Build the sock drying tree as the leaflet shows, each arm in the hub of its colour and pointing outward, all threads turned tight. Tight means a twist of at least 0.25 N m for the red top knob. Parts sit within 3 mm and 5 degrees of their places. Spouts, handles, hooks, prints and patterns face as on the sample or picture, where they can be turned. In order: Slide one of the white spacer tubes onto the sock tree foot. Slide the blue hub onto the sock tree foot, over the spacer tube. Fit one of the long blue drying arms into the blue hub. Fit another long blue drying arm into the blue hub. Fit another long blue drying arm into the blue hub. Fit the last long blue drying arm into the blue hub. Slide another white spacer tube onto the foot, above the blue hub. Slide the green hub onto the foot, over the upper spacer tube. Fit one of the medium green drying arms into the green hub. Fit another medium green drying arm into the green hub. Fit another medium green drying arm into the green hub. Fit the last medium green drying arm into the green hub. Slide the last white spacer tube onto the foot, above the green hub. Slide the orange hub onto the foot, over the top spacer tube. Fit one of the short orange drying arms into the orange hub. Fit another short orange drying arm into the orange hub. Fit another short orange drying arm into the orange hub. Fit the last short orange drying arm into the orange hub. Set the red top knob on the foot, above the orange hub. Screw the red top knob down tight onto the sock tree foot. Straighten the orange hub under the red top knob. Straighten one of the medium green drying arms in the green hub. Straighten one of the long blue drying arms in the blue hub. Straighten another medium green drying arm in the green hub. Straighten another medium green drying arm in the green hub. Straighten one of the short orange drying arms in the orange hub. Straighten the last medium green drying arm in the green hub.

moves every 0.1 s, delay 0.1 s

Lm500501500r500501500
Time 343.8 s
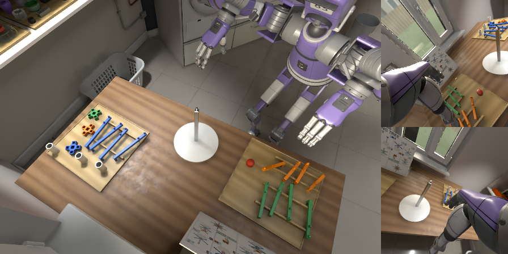C559 R521648413500600500425500434096t515488623i521606624m504606625r487607622e525633496 L593645336500600500575500566096t515512623i521394624m504394625r487393622e675636339

R500501500500503500500 L501503499500502500500t500494501i500506501m500506500r500506500
R499503500500507500500 L502507497501505501500t500489501i500511501m500512500r500512500
R498507500499514500500 L504515494502511503500t500488501i500512501m500512500r500512500
R498511500499521499500 L505522491503517504500t500487500i500512500m500512500r500512500
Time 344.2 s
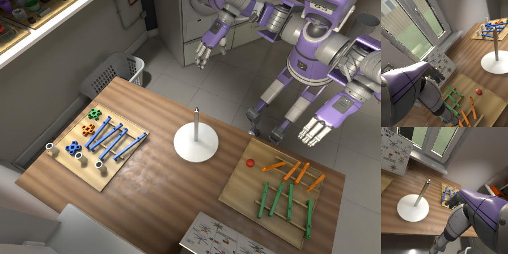C559 R521649413500600500421500439096t515488623i521606624m504606625r487607622e525633495 L594647335499600501578500562086t515504624i521403626m504402625r488402622e676637339

R498514500498528499500 L507528488504523505500t500488500i500511500m500512500r500512500
R497515500498533499500e501492486 L508533486504528505500t500488500i500511500m500512500r500512500
R497516500498535500500e504484485 L510535485505530505500t500489500i500511500m500512500r500512500
R497516502498536500500e506480486 L510536485506531505500i500503500m500501500r500505500
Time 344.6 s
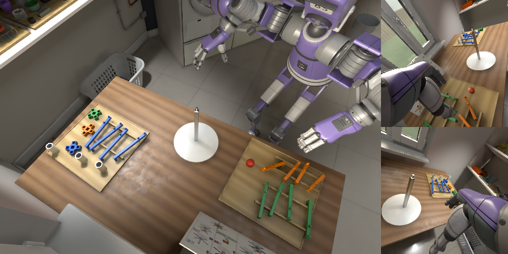C559 R519655413501600496402500482096t515488623i521606624m504606625r487607622e525629489 L597661330494599509596504527054t515488624i521419626m504419625r488419622e689648341

R499516503497535500500e506482486 L510537485507531504500t501478497i500511499m500505499r500504500
R499517504497536500500e506484484 L511541485507531503500t500499500i500502500m500503500
R500516505498536501500e507484481 L511540486506529502500t500492499i500507499m500506499
R501516505498535501500e508484481 L511536488505525502500t499509501i500498500m500501500
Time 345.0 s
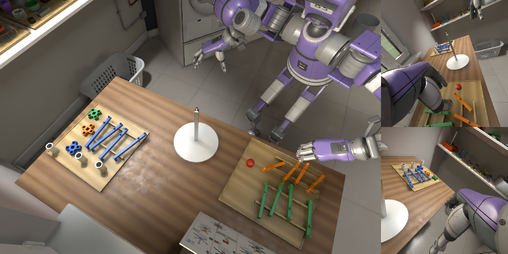C559 R519661414499600493403500526096t515488623i521606624m504606625r487607622e527624485 L601674325494598520599508491038t516477624i521425625m504423625r488422622e690653341

R502516506498535501500e508486481 L509530491504520501500i500498500
R502516507498535502500e507489483 L507522494503514500500
R502515508498535502500e506492482 L503512497501508500500
R503515509499536502500e506493483
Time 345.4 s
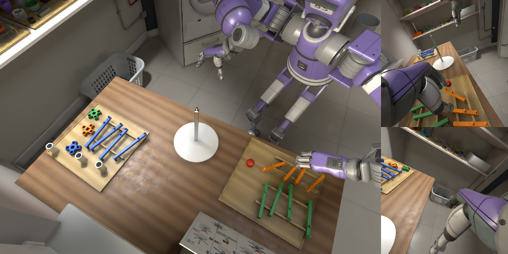C559 R519668417493599492428500569096t515488623i521606624m504606625r487607622e531619477 L605686322498596526594511466045t515483624i521423625m504423625r488422622e686657340

R504515509499535502500e505495485
R504515510499535502500e504498487
R504515511499536503500e501502490
R504515511500535503500e499505492 L500500500
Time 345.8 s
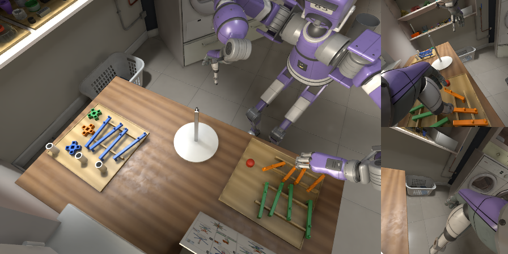C559 R521675422486599497477500597096t515488623i521606624m504606625r487607622e533617470 L605686322499597526593511465045t515483624i521423625m504423625r488422622e685657339

R505515511500534503500e498505495
R505516512500535502500
R504514513500535502500
R504514515501536502500
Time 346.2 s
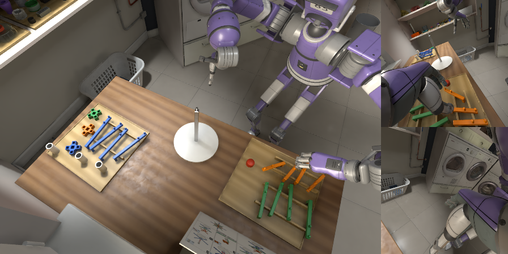C559 R522680426483598504519500598096t515488623i521606624m504606625r487607622e532619469 L605686322499597526593511465045t515483624i521423625m504423625r488422622e685657339

R504514515501535502500
R504514515501534502500
R504513516502535502500
R504513517502535502500
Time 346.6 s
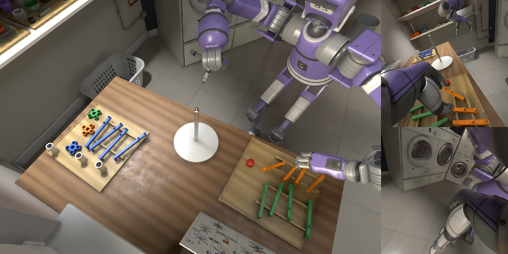C559 R524686434484598515569500572096t515488623i521606624m504606625r487607622e528624475 L605686322499597526593511465045t515483624i521423625m504423625r488422622e685657339

R503513517502535502500
R503513518502535501500e493514529
R502512519503536501500e492521535
R502511520503535500500e494523539
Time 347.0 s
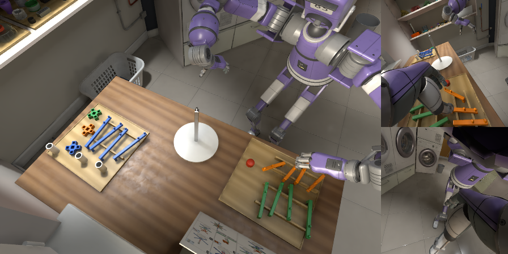C559 R525691441491597523593500536096t515488623i521606624m504606625r487607622e526627482 L605686322499597526593511465045t515483624i521423625m504423625r488422622e685657339

R501511520503535500500e498520541
R500511521502535500500e501520543
R499511522503536500500e504521545
R499510522503535499500e508520545
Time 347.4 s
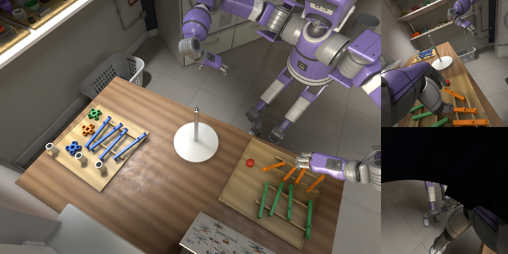C559 R526696449504596528599500486096t515488623i521606624m504606625r487607622e524636499 L605686322499597526593511465045t515483624i521423625m504423625r488422622e685657339

R498509523503535499500e512522547
R497509524502535499500
R496508525502535498500
R495508525502536498500
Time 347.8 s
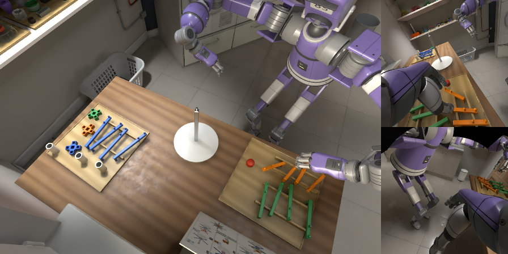C559 R525699458519595526580500440096t515488623i521606624m504606625r487607622e528645518 L605686322499597526593511465045t515483624i521423625m504423625r488422622e685657339

R494507525502535498500
R492507526501535498500
R491506526501535497500
R490505527501535497500
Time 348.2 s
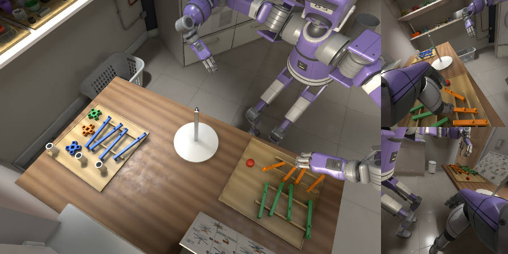C559 R522702468533593515541500409096t515488623i521606624m504606625r487607622e538653536 L605686322499597526593511465045t515483624i521423625m504423625r488422622e685657339

R489505527501535497500
R488504527500534497500
R485503527500534497500
R484502527500534498500
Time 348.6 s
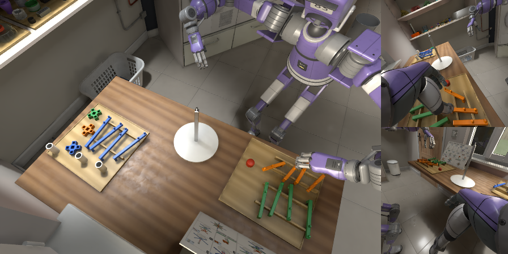C559 R516704480541591494486500401096t515488623i521606624m504606625r487607622e555663551 L605686322499597526593511465045t515483624i521423625m504423625r488422622e685657339

R482502527499535498500
R480501528499535498500e532512514
R478500528498535497500e529511511
R476499527498535498500e526508509
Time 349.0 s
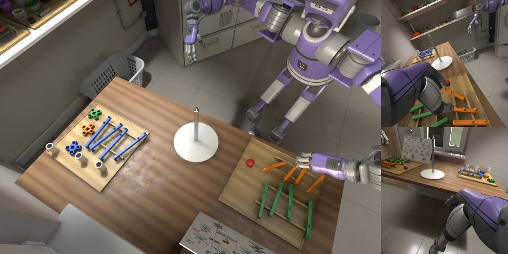C559 R508704490536589473440500420096t515488623i521606624m504606625r487607622e568667558 L605686322499597526593511465045t515483624i521423625m504423625r488422622e685657339

R478499523498530498500e519493508
R482499517499523499500e511471508
R486499512499517499500e506455505 Le500499500
R487498510499515500500e501450501
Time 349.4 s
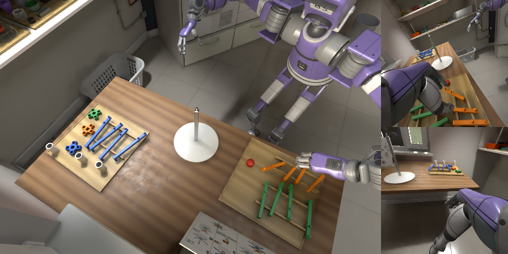C559 R500704497527588461417500444096t515488623i521606624m504606625r487607622e573663560 L605686322499597526593511465045t515483624i521423625m504423625r488422622e685657339

R485498511499516500500e500454498
R481498514499519499500e495452493
R478498516498522499500e493452489
R475498517498524500500e488453484
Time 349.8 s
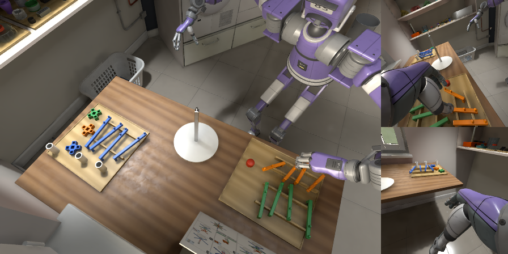C559 R491702502515587453405500470096t515488623i521606624m504606625r487607622e572638558 L605686322499597526593511465045t515483624i521423625m504423625r488422622e685657339

R468496519498528500500e483454478
R462494521498532500500e476456472
R461494520497531500500e474465471
R463494518498528501500
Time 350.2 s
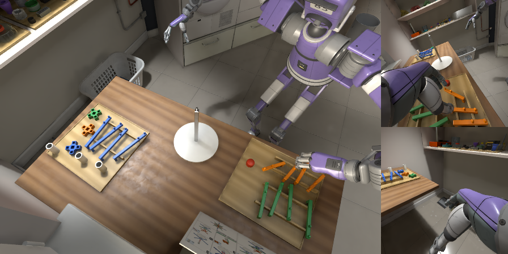C559 R477700508497585448400500506096t515488623i521606624m504606625r487607622e566624551 L605686322499597526593511465045t515483624i521423625m504423625r488422622e685657339

R472496514498521500500
R482497509499514500500
R491499504500507500500
R497500501500503501500
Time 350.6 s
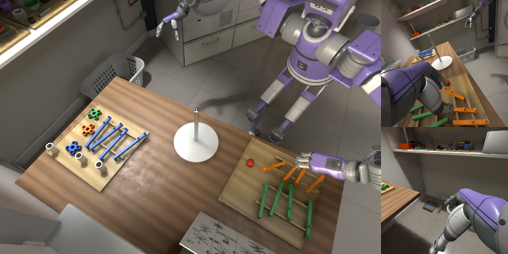C559 R466698513483584448405500532096t515488623i521606624m504606625r487607622e558616541 L605686322499597526593511465045t515483624i521423625m504423625r488422622e685657339

hold
hold
L500499500
R500496500e500496499 L500496500e498501500
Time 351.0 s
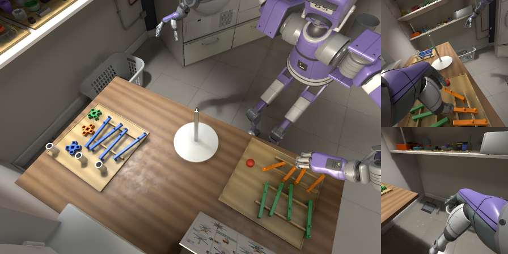C559 R466698513481584449406500534096t515488623i521606624m504606625r487607622e558616540 L605686322499597526593511465045t515483624i521423625m504423625r488422622e685657339

R500489500e500489499 L500489500e497501500
R500481500e500482499 L500482500e495497501
R500476500e500477498 L500476500e495492501
R500471500e501472496 L500471500e493490501
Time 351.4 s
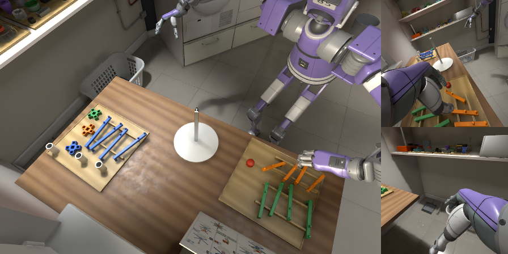C559 R466693513481584448406500534096t515488623i521606624m504606625r487607622e558612540 L605680322498597526593511465045t515483624i521423625m504423625r488422622e684657339

R500473500e501474497 L500473500e494488501
R500476500e501477499 L500476500e495487502
R500479500499500501500e500479501 L500478500500500500500e496486502
R500478500e499477499 L500478500e496485502
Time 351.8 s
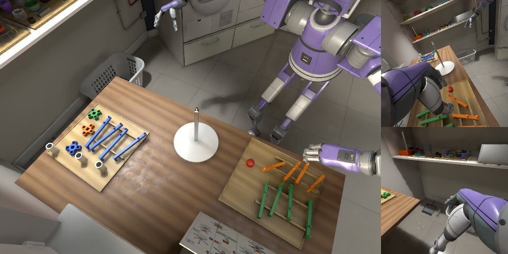C559 R466682513481584448406500534096t515488623i521606624m504606625r487607622e558602539 L605669322498597526593511465045t515483624i521423625m504423625r488422622e682652340

R500478500e499476499 L500477500e496484503
R500478500e499477499 L501478500e496484503
R500478500e500478500 L500478500e496483503
R500480500e499479501 L500480500499500500500e496484503
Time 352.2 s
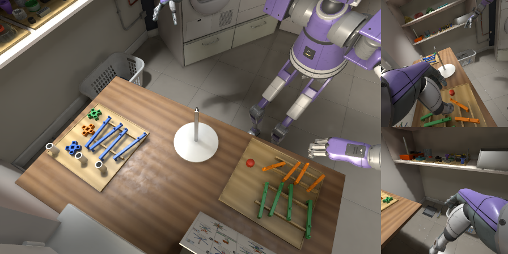C559 R466671513481583448406499534096t515488623i521606624m504606625r487607622e558590539 L605659322498597526593511465045t515483624i521423625m504423625r488422622e679643341

R500480500e499479501 L500480500e495484504
R500480501e499478500 L500480500500500500500e493485505
R500483500e498480501 L499484500e492485506
R500491500501500499500e496486503 L499492500501500499500e493489507
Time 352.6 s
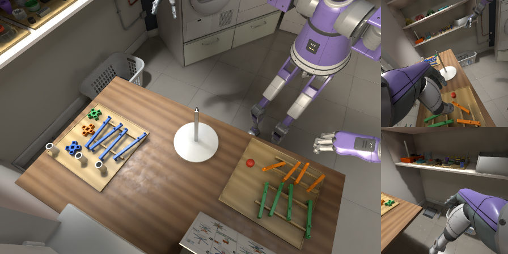C559 R466664513481583448406499534096t515488623i521606624m504606625r487607622e558583539 L605651322498597525593511465045t515483624i521423625m504423625r488422622e677639342

R500499500 L500499500e494497505
R500502500 L500503500
hold
R500497500500500500500
